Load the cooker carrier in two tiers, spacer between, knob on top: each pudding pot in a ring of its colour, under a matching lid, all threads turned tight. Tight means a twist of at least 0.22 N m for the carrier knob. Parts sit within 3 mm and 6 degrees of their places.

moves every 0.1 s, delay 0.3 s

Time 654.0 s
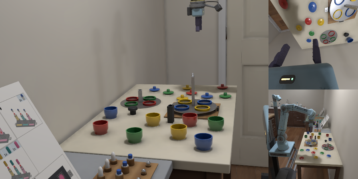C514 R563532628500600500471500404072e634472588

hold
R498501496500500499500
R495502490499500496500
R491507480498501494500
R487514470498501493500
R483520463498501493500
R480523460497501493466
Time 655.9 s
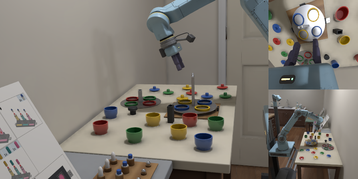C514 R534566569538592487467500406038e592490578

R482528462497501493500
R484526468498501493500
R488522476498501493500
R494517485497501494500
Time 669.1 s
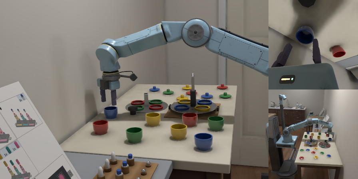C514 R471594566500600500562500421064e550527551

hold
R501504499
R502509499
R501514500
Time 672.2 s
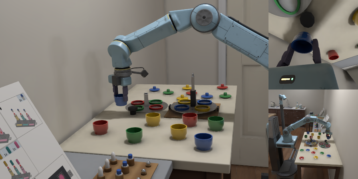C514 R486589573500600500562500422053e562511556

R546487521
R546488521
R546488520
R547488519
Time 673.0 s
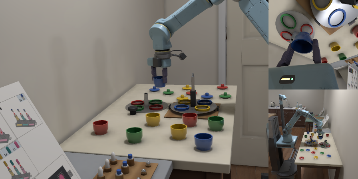C514 R524577590500600500562500422053e589489560

R549489497
R547493485
R541499476
R533515474
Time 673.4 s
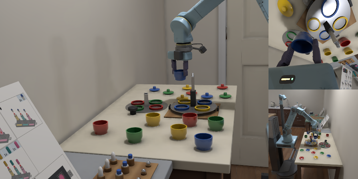C514 R548572592500600500562500422053e608478554

R526531479
R515539487
R507538493
R503530497
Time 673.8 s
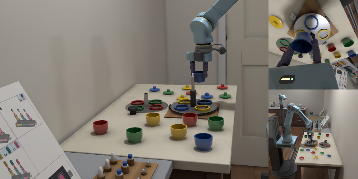C514 R563578582500600500562500422053e616474547

R501519499
R500508500
hold
R500500500
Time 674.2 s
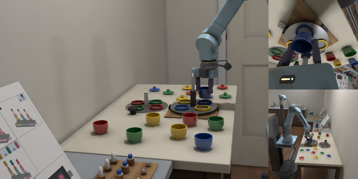C514 R565591580500600499562499422053e610477552

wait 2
R500502501
R500505502
R500508501
R500509500
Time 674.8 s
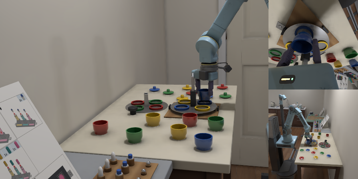C514 R565592580500600500562499422053e610477553

R500508500
R500505501
R500502500
hold
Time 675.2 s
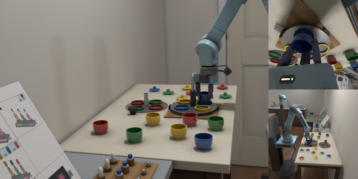C514 R565595581500600500562499422053e608478554

hold
hold
R500500500500500500510
R500500500500500500509
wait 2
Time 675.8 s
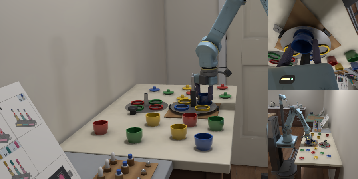C514 R565596581500600500562499422053e607479555

R500494500500501500500
R501483499500502500500
R505478488500504500500
R510482470500505500500
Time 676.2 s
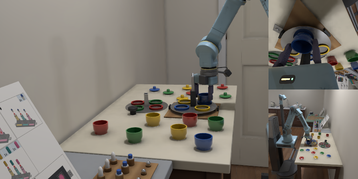C514 R565596581501600499562499421062e608479555

R511489456500505500500
R507496450500506500500
R501501449500506500500
R495502448500505500500
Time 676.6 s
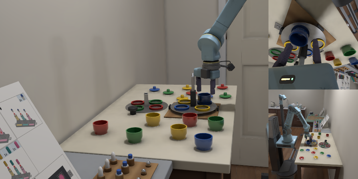C514 R568588572500600500557500418062e615474544

R490501448500505500500
R487501449500505500500
R486501450500506500500
R484501451500506500500
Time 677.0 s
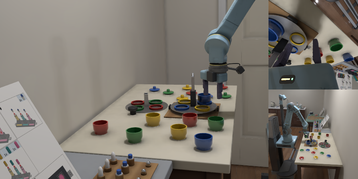C514 R567588549500600500550500413062e616472535

R483501451500505500500
R482501452500505500500
R482501451499506500500
R482502451499506500500
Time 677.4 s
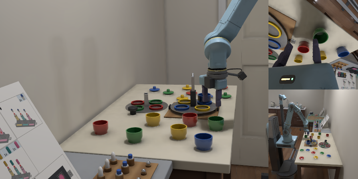C514 R560588527500600501542500409062e611473530

R482503451500505500500
R482503451500505500500
R482505453500505501500
R485507459500505501500
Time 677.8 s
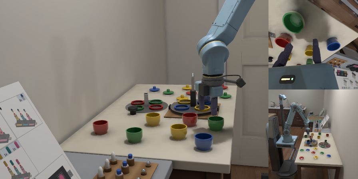C514 R552589505500600500534500406062e601476523

R488508468499505500500
R492509480499505500500
R496508491
R499504497500501500500
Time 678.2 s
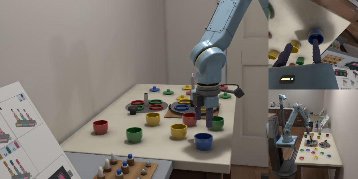C514 R545592486500600501527501404062e591481515

hold
hold
R500500500
hold
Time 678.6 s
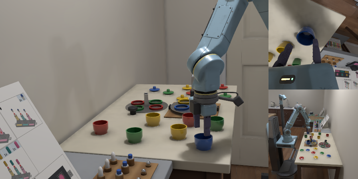C514 R544594482500600500523500403062e589482514

R501503497
R502508495
R501513496
R500515499
R500512500
R500508500
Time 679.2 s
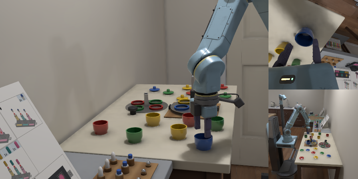C514 R544597480500600500523500403062e587484512

R500504500
hold
hold
R500500500500500501460
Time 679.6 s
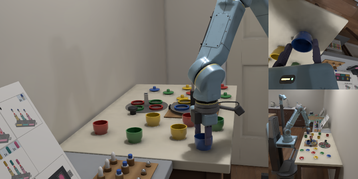C514 R544601480500600500523500403062e584485511

R500500500500500501460
R500500500500500500460
R500500500500500500490
R500500500500500500490
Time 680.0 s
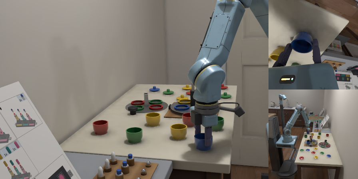C514 R544601480500600500523500403055e585485511

R500500500500500500490
hold
hold
hold
hold
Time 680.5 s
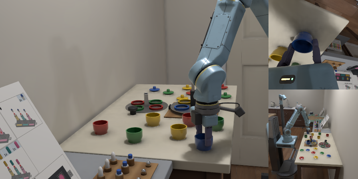C514 R544601480500600500523500403052e585485511

R500493502
R499485505
R498480517
R498480529
R497483540
R497487546
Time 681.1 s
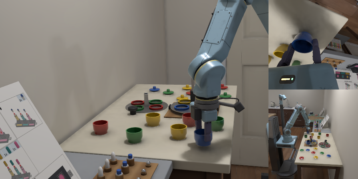C514 R544597482500600500523500403052e587484512

R496491549
R496493550
R496495550
R496496550
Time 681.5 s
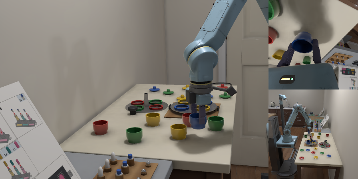C514 R542590503500600500523500403052e595479524

R496497549
R496497549
R496498550
R495499551
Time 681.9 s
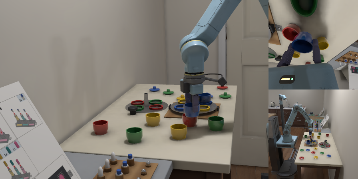C514 R541588525499600500523500403052e598478532

R495500550500500499500
R496501549e497506525
R496503546
R497505539
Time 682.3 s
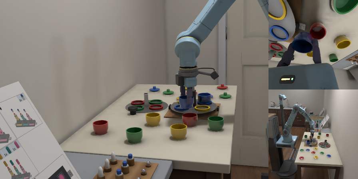C514 R539587545500600500524500403052e598478539

R497506527
R498507515
R499505506
R500502502
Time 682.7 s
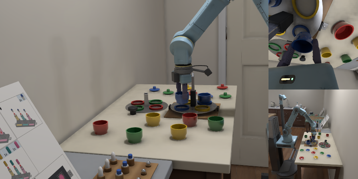C514 R538590565500600500523500403052e596482550

hold
hold
R500504499
R500508498
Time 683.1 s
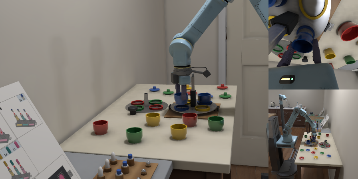C514 R538591567500600500524500403052e595483551

R500510499
R500509500
R500507500
R500505500
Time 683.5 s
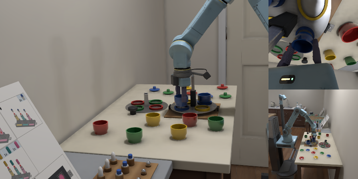C514 R538594566500600500523500403052e594484552

hold
hold
hold
R500500499500500500510
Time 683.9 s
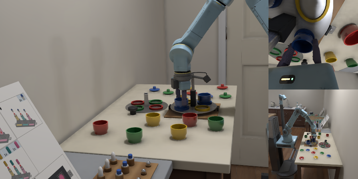C514 R538596566500600500523500403052e592484553

R500500499500500500509
R500500500
hold
R500497500
R501490498
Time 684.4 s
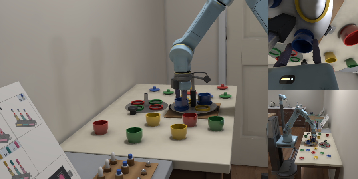C514 R538596566500600500523500403062e592484553

R497484496500503500500
R491482493500508500500
R484486488500512500500
R479492484500515500500
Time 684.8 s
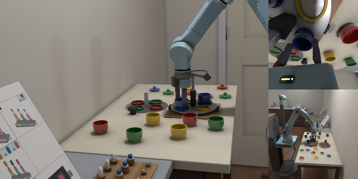C514 R537592565500600500522500402062e594483551

R475497482500517500500
R474500482500517500500
R474500482500517500500
R474501482500517500500
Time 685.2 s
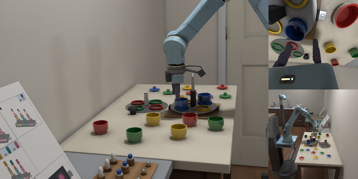C514 R530588560500600500503500400062e592483548

R474501481500517501500
R474502482500517501500
R474503482500516500500
R474505482500516500500
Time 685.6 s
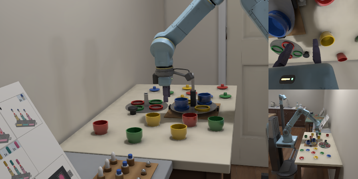C514 R519588552500600500477500403062e584486543

R476506483500517500500
R480508485500517500500
R485509489500516500500
R491509494500513501500
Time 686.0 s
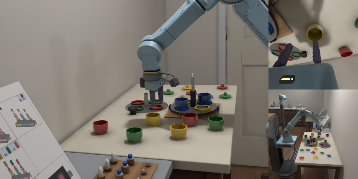C514 R506590543500600500450500413062e574493537

R496506498500509501500
hold
R500501500500501500500
hold
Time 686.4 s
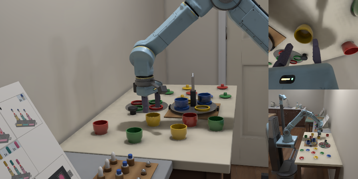C514 R501594540500600500434500425062e569496534

hold
R502504498
R504509496
R503513497
R501515499
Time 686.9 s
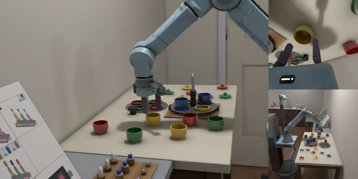C514 R502594540500600500433500426062e569496534

R500513500
R500509500
hold
hold
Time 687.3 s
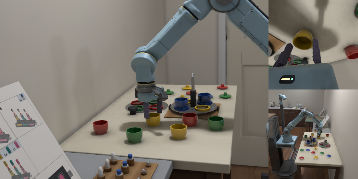C514 R503600539500600500433500425062e567498533

R500500500500500500460
R500500500500500500460
R500500500500500500460
R500500500500500500460
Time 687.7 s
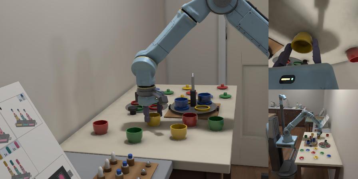C514 R503602539500600500433500425062e567499534

R500500500500500500490
R500500500500500500490
R500500500500500500490
hold
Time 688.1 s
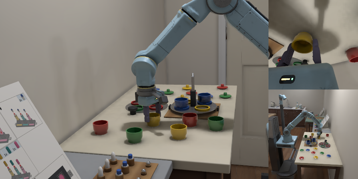C514 R503602539500600500433500425053e567499534

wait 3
R502494501
R506487503500501500500
R517483508
R527481513500501500500
R534480517500502500500
R537480519500502499500
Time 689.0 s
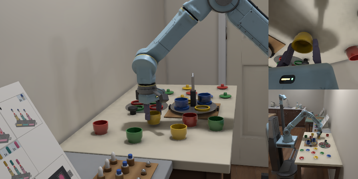C514 R505598540500600500433500426053e571495534

R539481519
R540481519500501500500
R540483520500502500500
R540485520500502499500
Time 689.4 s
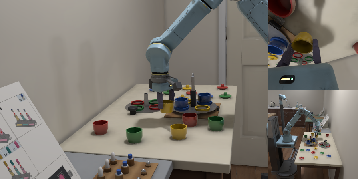C514 R520590547500600500431500428053e585485536

R541491520500502499500
R540498519
R532511516500501500500
R523521512500502500500
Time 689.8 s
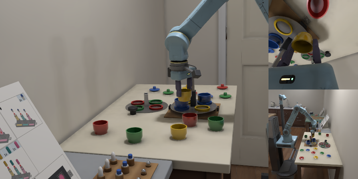C514 R535583555500600500430500429053e596479537

R512521507
R505515502
R501508500
hold
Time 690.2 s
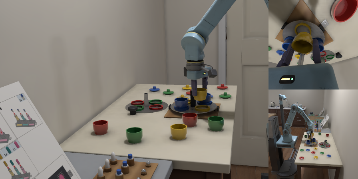C514 R550587562500600500428500431053e603477539

hold
hold
R500503500
R500507500
